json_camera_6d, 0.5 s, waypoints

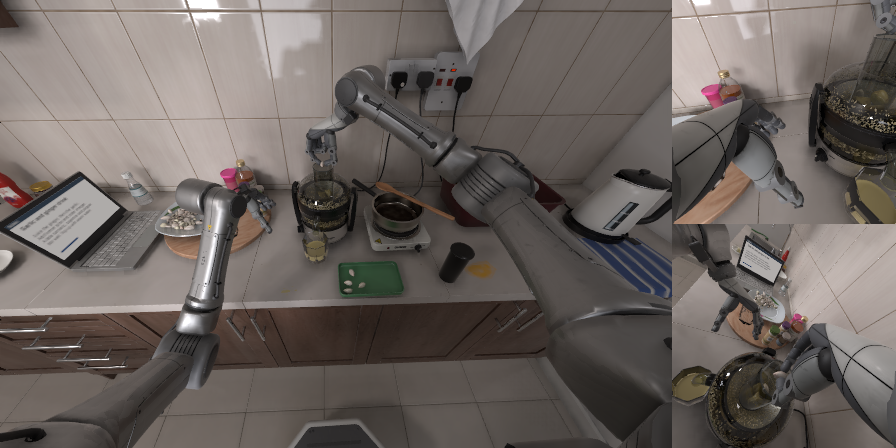R -39 -179 665, 0 73 68, -93 -25 27, 2, tips 17 37 123, 19 63 124, 7 47 74, -11 45 66. L -208 -27 709, 49 56 67, 20 67 -71, 101, tips 9 7 134, 25 -110 136, 6 -110 136, -11 -110 132. Base. Head -3 43. Camera 599, 0 -73 -68
{"right": {"position": [-0.039, -0.179, 0.665], "rotation": [-0.369, 0.633, -0.681, -0.929, -0.248, 0.273], "gripper": 0.002, "thumb": [0.017, 0.037, 0.123], "index": [0.019, 0.063, 0.124], "middle": [0.007, 0.047, 0.074], "ring": [-0.011, 0.045, 0.066]}, "left": {"position": [-0.208, -0.027, 0.709], "rotation": [0.848, -0.482, -0.220, 0.200, 0.675, -0.710], "gripper": 0.101, "thumb": [0.009, 0.007, 0.134], "index": [0.025, -0.110, 0.136], "middle": [0.006, -0.110, 0.136], "ring": [-0.011, -0.110, 0.132]}, "base": [0.000, 0.000, 0.000], "head": [-0.051, 0.749]}

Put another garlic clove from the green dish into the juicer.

{"right": {"position": [-0.039, -0.179, 0.666], "rotation": [-0.368, 0.635, -0.679, -0.930, -0.249, 0.271], "gripper": 0.010, "thumb": [0.016, 0.032, 0.123], "index": [0.018, 0.069, 0.124], "middle": [0.007, 0.047, 0.075], "ring": [-0.011, 0.044, 0.068]}, "left": {"position": [-0.208, -0.027, 0.709], "rotation": [0.848, -0.482, -0.220, 0.200, 0.675, -0.710], "gripper": 0.101, "thumb": [0.009, 0.008, 0.134], "index": [0.025, -0.110, 0.136], "middle": [0.006, -0.110, 0.136], "ring": [-0.011, -0.110, 0.132]}, "base": [0.000, 0.000, 0.000], "head": [-0.051, 0.749]}
